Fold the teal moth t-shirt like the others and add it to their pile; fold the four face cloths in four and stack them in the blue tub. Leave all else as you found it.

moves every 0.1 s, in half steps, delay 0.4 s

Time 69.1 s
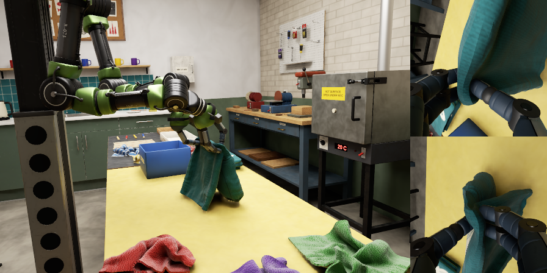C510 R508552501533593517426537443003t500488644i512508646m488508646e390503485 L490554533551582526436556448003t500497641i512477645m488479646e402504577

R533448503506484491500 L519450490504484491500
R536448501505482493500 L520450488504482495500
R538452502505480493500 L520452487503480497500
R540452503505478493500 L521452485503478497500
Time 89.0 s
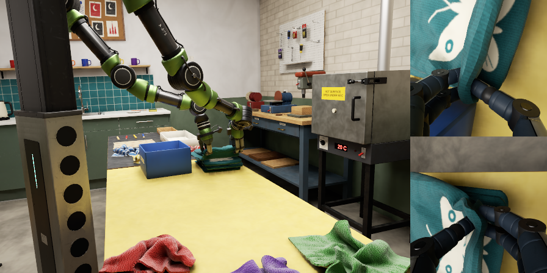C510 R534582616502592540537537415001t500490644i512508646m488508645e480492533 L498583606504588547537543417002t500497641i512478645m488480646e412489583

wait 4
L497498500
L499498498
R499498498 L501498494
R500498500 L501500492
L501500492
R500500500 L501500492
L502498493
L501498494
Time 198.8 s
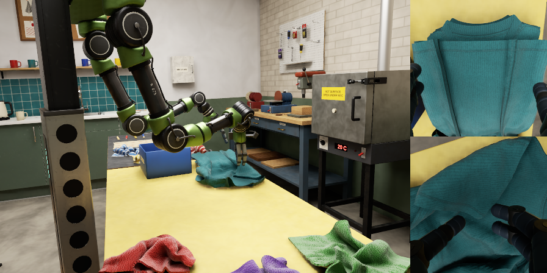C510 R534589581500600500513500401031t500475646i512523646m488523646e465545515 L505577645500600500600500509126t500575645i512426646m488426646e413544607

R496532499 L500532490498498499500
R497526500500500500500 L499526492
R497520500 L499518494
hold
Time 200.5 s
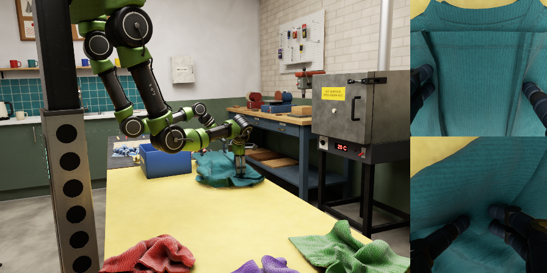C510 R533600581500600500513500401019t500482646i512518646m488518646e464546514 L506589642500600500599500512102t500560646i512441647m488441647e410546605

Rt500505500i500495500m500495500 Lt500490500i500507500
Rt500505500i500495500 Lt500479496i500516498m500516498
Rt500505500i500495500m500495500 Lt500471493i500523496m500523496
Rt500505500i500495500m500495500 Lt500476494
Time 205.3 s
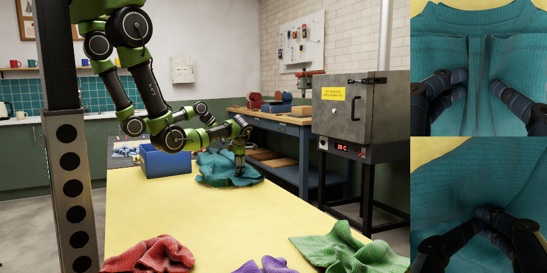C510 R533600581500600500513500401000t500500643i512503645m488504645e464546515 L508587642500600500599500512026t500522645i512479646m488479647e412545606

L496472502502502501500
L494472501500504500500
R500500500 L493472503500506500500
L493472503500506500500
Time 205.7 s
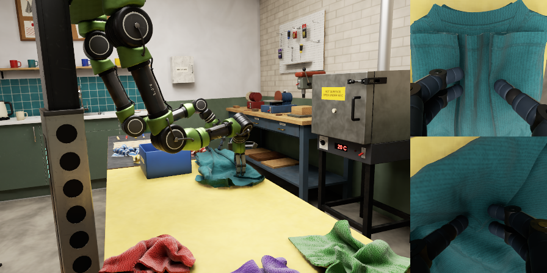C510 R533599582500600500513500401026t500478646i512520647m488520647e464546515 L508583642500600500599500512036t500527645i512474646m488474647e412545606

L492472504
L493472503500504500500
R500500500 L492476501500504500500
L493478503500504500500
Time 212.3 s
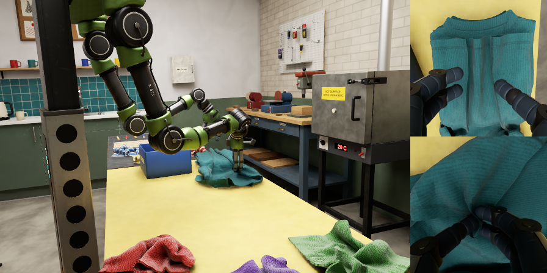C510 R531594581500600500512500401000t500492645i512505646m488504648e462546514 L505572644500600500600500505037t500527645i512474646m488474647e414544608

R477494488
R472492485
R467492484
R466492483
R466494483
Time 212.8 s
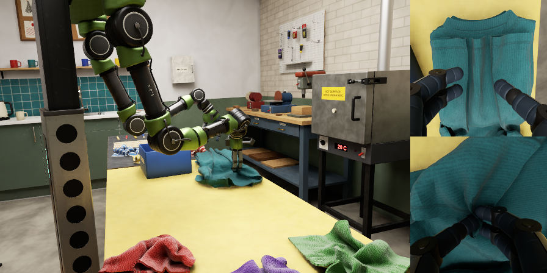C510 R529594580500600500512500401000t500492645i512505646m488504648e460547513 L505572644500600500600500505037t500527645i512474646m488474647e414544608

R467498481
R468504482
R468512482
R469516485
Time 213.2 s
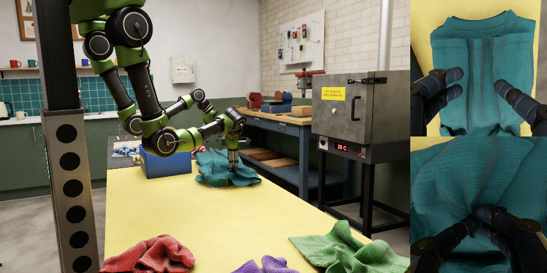C510 R524593577500600500512500401000t500492645i512505646m488504648e456548509 L505572644500600500600500505037t500527645i512474646m488474647e414544608

R470518486
R475516487
R477516488
R481512489
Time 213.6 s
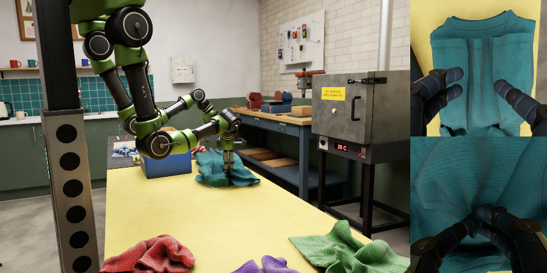C510 R519594574500600500512500401000t500492645i512505646m488504648e452549507 L505572644500600500600500505037t500527645i512474646m488474647e414544608

R484508491
hold
hold
R498500499
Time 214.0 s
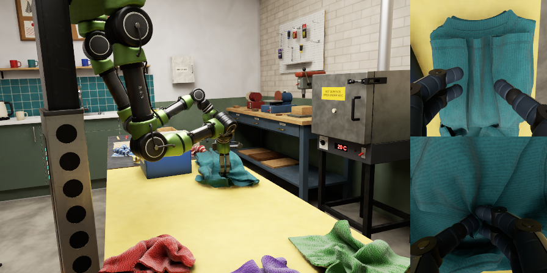C510 R515597573500600500513500401000t500492645i512505646m488504648e448550504 L505572644500600500600500505037t500527645i512474646m488474647e414544608

hold
hold
hold
hold
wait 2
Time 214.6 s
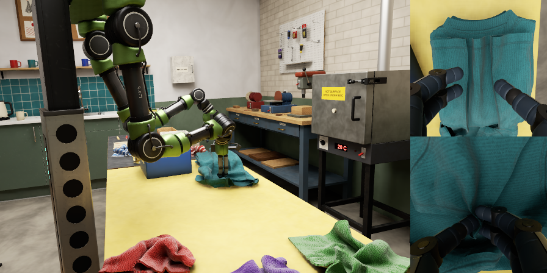C510 R514598572500600500513500401000t500492645i512505646m488504648e446550503 L505572644500600500600500505037t500527645i512474646m488474647e414544608

R497498500t500525486i500481490m500478488
R497496500t500512492i500494495m500492493
Rt500492499i500512500m500512498
R497494498t500480500i500520500m500517498
R497494498t500477502i500524501m500523500
Ri500517501m500519501
R498496499t500494501i500508501m500511501
R497494498t500499500i500502500m500504500
R496484499
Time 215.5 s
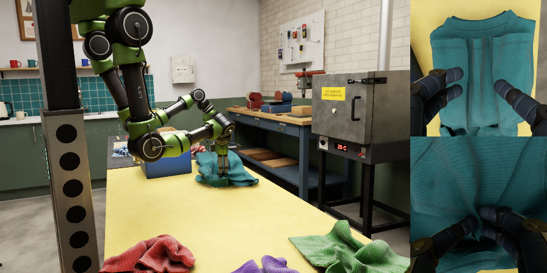C510 R513597572500600500513500401017t500481645i512517646m488514645e446550503 L505572644500600500600500505037t500527645i512474646m488474647e414544608

R496474499
R497460500
R494450501
R486446502
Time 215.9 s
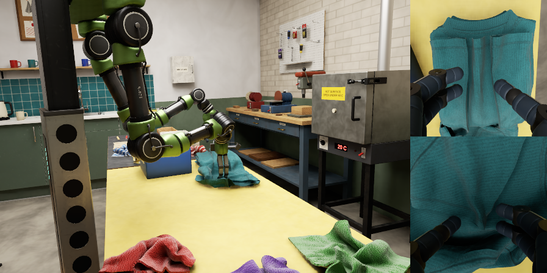C510 R513596572500600500512500401041t500470646i512529647m488528646e446550503 L505572644500600500600500505037t500527645i512474646m488474647e414544608

R476448503
R464456506
R454464506
R448470507
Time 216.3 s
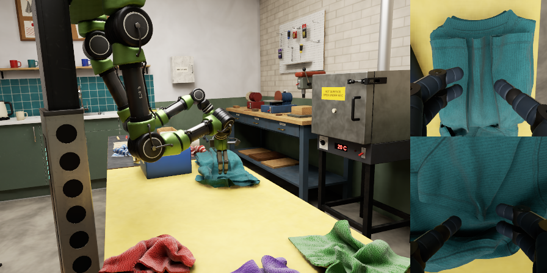C510 R513591572500600500512500401041t500471645i512528647m488528646e446550503 L505572644500600500600500505037t500527645i512474646m488474647e414544608

R447474506
R449476506
R454480506
R465484504
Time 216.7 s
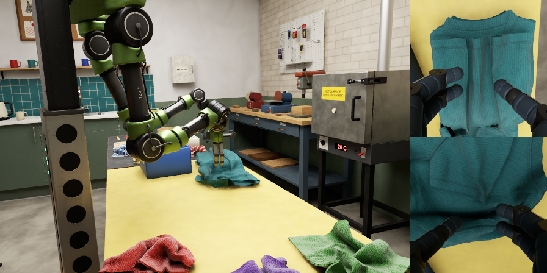C510 R507583573500600500512500401041t500471645i512528647m488528646e444550502 L505572644500600500600500505037t500527645i512474646m488474647e414544608

R473488503
R484492501
hold
hold
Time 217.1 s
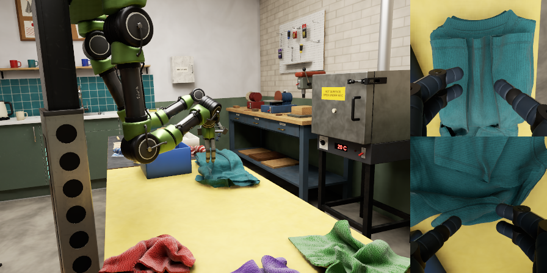C510 R498579574500600500513500401041t500471645i512528647m488528646e441550499 L505572644500600500600500505037t500527645i512474646m488474647e414544608

hold
R484514508
R471528516500498500500
R461540521
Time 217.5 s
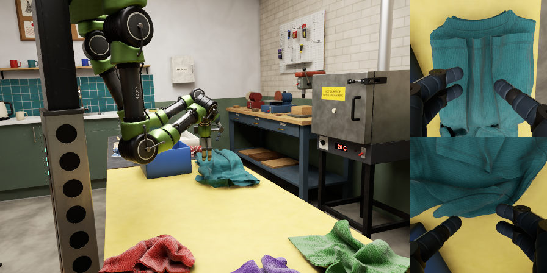C510 R496578574500600500513500401041t500471645i512528647m488528646e441550499 L505572644500600500600500505037t500527645i512474646m488474647e414544608

R459542523500496500500
R461544524500496500500
R463546521500494500500
R471554516
R480558510500494500500
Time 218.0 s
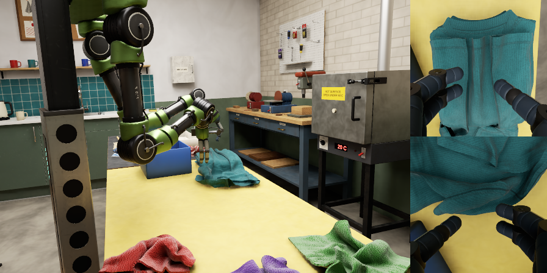C510 R492582577500600500513500401041t500471645i512528647m488528646e439550497 L505572644500600500600500505037t500527645i512474646m488474647e414544608

R489560505
R493558503501494498500
R497544500
R497528500
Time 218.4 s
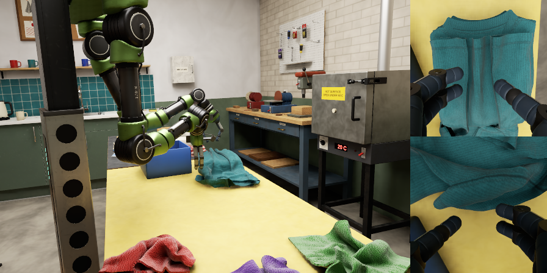C510 R486590580500600499516499401041t500471645i512528647m488528646e438550496 L505572644500600500600500505037t500527645i512474646m488474647e414544608

R498514499
R498510499
R498508499
R498506499
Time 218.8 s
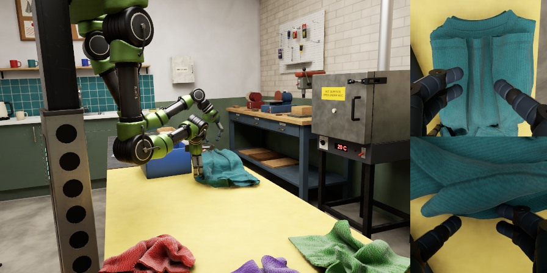C510 R485599581500600499519499402041t500471645i512528647m488528646e437550495 L505572644500600500600500505037t500527645i512474646m488474647e414544608

R498506499
R498506499
R498506499
Ri500499500
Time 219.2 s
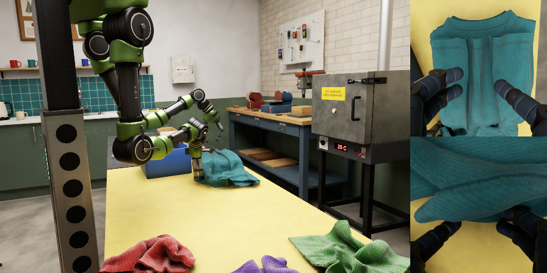C510 R485602581501600500519500402041t500471645i512528647m488528646e437550494 L505572644500600500600500505037t500527645i512474646m488474647e414544608

hold
Ri500499501
hold
hold
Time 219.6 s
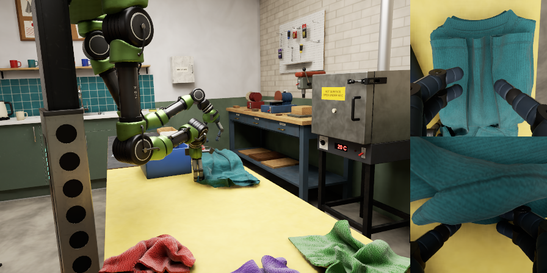C510 R485603581501600500519500402041t500471645i512528646m488528646e437550494 L505572644500600500600500505037t500527645i512474646m488474647e414544608

hold
Rt500505500i500495500m500496500
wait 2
Rt500505500i500496500m500496500
Rt500505500i500496500m500496500
hold
Rt500505500i500496500m500496500
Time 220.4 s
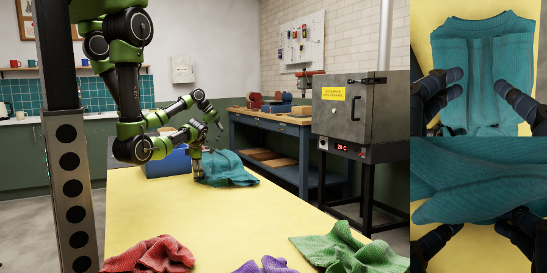C510 R485603581501600499519499402034t500475645i512526646m488525646e437550495 L505572644500600500600500505037t500527645i512474646m488474647e414544608

R498504499500500503500t500505500i500497501m500496501
Ri500497501
Rt500505500i500497501m500496500
Rt500505500i500496501m500495500
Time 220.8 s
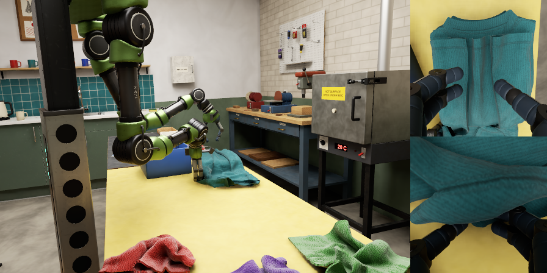C510 R485603581501600500519499402025t500480645i512523646m488521646e437550495 L505572644500600500600500505037t500527645i512474646m488474647e414544608

Rt500505500i500496500m500495500
Rt500505500i500496500m500495500
Rt500505500i500496500m500495500
Rt500505500m500495500
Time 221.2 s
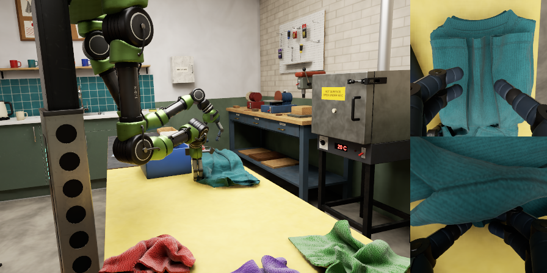C510 R485603581500600500519500402017t500485645i512520646m488518647e438550495 L505572644500600500600500505037t500527645i512474646m488474647e414544608

Rt500505500i500497501m500495500
Rt500505500i500497501m500495500
Rt500506500i500496501m500495500
Rt500506500m500494500
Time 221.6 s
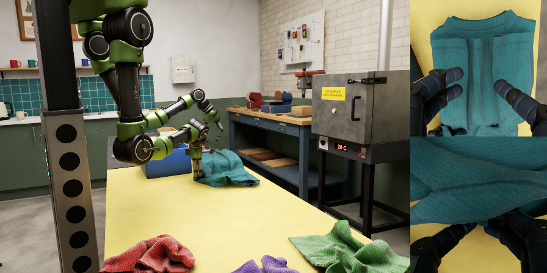C510 R485603581500600500519500402006t500491646i512516646m488512647e438550495 L505572644500600500600500505037t500527645i512474646m488474647e414544608

Ri500500501m500494499
Ri500501500m500494499
R497506498500500500500t500504498i500498499m500498499
Rt500513493i500490497m500491496
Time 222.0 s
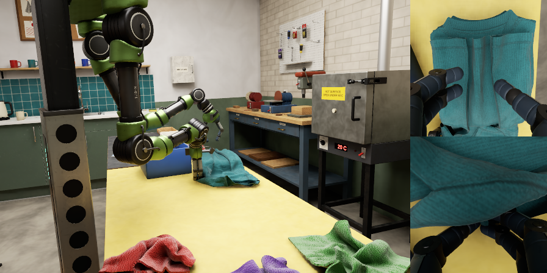C510 R485602582500600500519500402000t500495646i512514647m488508647e438550495 L505572644500600500600500505037t500527645i512474646m488474647e414544608

R498506496t500521487i500483493m500484491
Rt500526483i500479491m500479489
hold
Rm500482490
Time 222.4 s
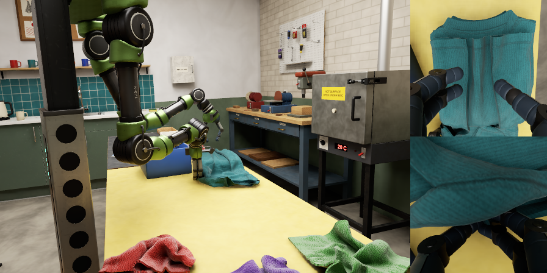C510 R485603582500600500519500402000t500497646i512513646m488505647e437550495 L505572644500600500600500505037t500527645i512474646m488474647e414544608

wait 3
R500496497
R500488497
R501478496500502500500
R502468494
R503462492500504500500
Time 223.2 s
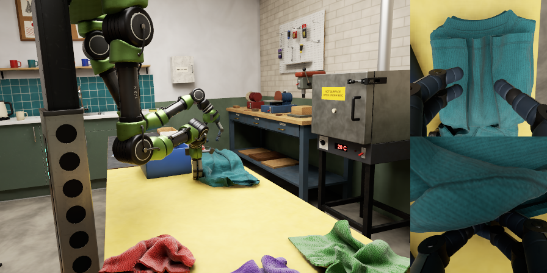C510 R485603581500600500519500402000t500499645i512512646m488502646e437550495 L505572644500600500600500505037t500527645i512474646m488474647e414544608

R503462492500504500500
R503464495
R502468494500502500500
R502474497500502500500
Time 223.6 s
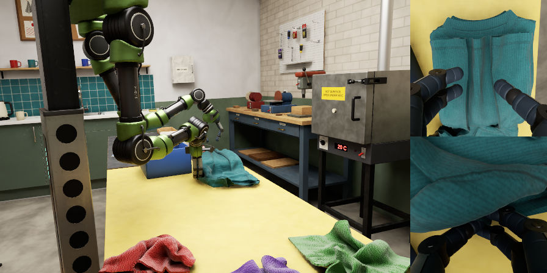C510 R486599581500600500518500402000t500499645i512512646m488502646e437550494 L505572644500600500600500505037t500527645i512474646m488474647e414544608

R501482496
R500488497
hold
hold
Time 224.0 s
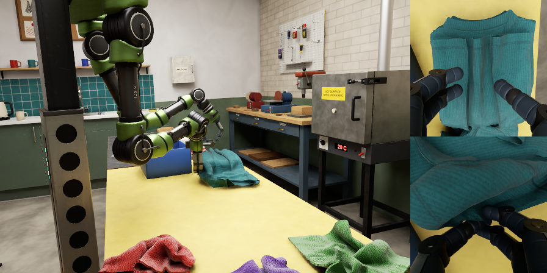C510 R486593580500600500516500401000t500499645i512512646m488502646e437550495 L505572644500600500600500505037t500527645i512474646m488474647e414544608

hold
R502490497500502500500
R507480493500504500500
R514466488500506500500
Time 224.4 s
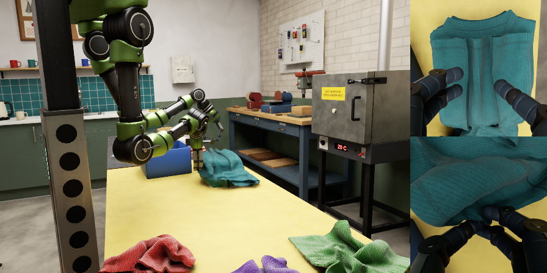C510 R486591580500600500516500401000t500499645i512512646m488502646e437550495 L505572644500600500600500505037t500527645i512474646m488474647e414544608

R516456484500506500500
R520450482500508500500
R521448481500508500500
R524450483500508500500
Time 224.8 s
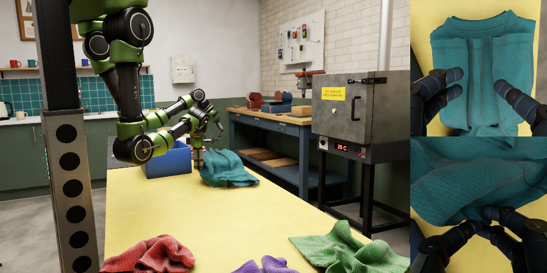C510 R487590579500600500514500401000t500499645i512512646m488502646e437550495 L505572644500600500600500505037t500527645i512474646m488474647e414544608

R529454484500508500500
R535460486500510500500
R542468486500512500500
R550476489498514499500
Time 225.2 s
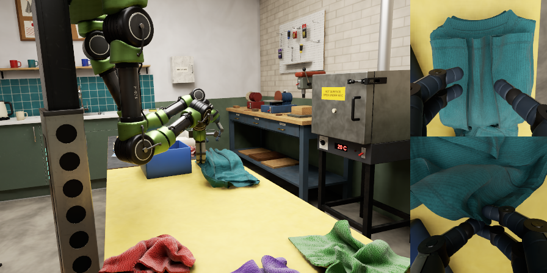C510 R491581576500600500510500401000t500499645i512512646m488502646e438550496 L505572644500600500600500505037t500527645i512474646m488474647e414544608

R553486491498516499500
R555494495498516499500
R556500498500516500500
R556506498501516498500
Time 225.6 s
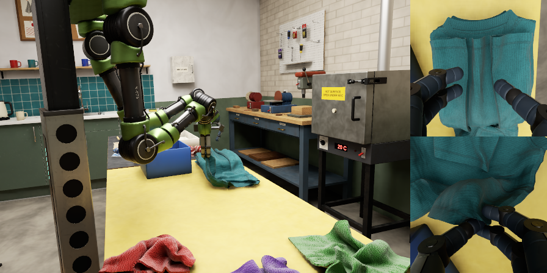C510 R497575574500600500504500400000t500499645i512512646m488502646e441550499 L505572644500600500600500505037t500527645i512474646m488474647e414544608

R556510498501514498500
R554516499501514498500
R553518501500514500500
R549524503498514499500
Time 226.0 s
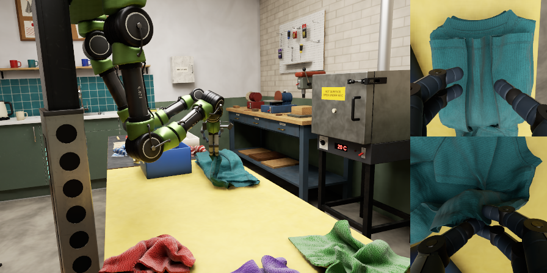C510 R507574573500600500495500400000t500499645i512512646m488502646e445550503 L505572644500600500600500505037t500527645i512474646m488474647e414544608

R548528502498514499500
R544534504501514498500
R542536503501514498500
R539538503501514498500
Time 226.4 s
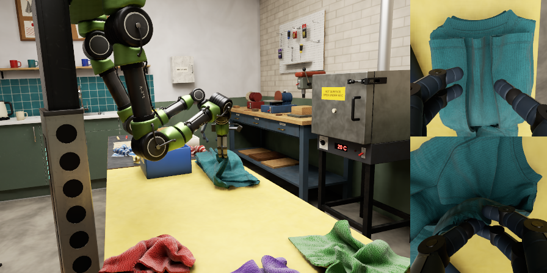C510 R518577573500600500485500401000t500499645i512512646m488502646e450549506 L505572644500600500600500505037t500527645i512474646m488474647e414544608

R539538503500514500500
R537536504500512500500
R532530503500510500500
R523524502501508498500
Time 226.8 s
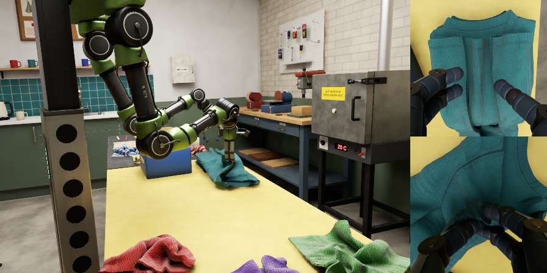C510 R524583574500600500478500402000t500499645i512512646m488502646e452549507 L505572644500600500600500505037t500527645i512474646m488474647e414544608

R516518502501506498500
R509510501
hold
hold
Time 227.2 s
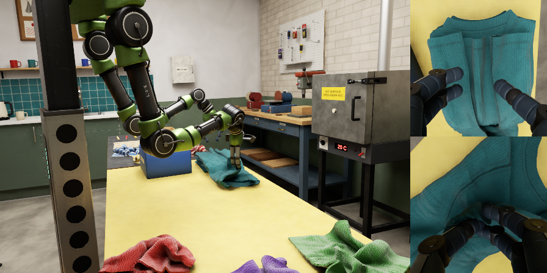C510 R531589575499600500471500404000t500499645i512512646m488502646e456548509 L505572644500600500600500505037t500527645i512474646m488474647e414544608

hold
hold
R498506499
R498514499
R498520499
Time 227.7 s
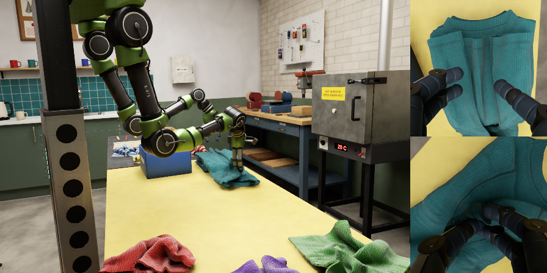C510 R532591575500600500470500405000t500499645i512512646m488502646e457548510 L505572644500600500600500505037t500527645i512474646m488474647e414544608

R498522499
R498522499
R498522499
hold
R498506499
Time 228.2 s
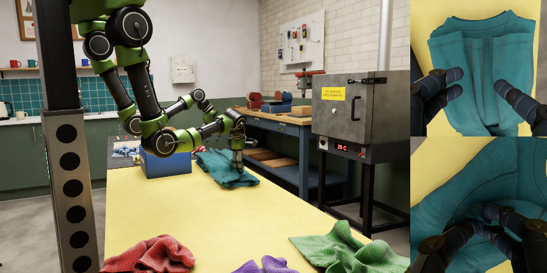C510 R532593575500600500470500405000t500499645i512512646m488502646e456548510 L505572644500600500600500505037t500527645i512474646m488474647e414544608

hold
hold
hold
hold
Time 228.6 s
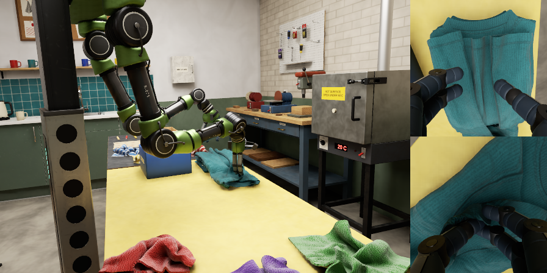C510 R532597575500600500470500405000t500499645i512512646m488502646e456548509 L505572644500600500600500505037t500527645i512474646m488474647e414544608

Rt500520487i500483493m500486492
Rt500500496i500497498m500503498
Rt500479501i500516501m500521501
Rt500466501i500524501m500526501
Rt500466502i500527501m500524502
Ri500515500m500520500
Rt500491500i500505500m500512500
Rt500498500
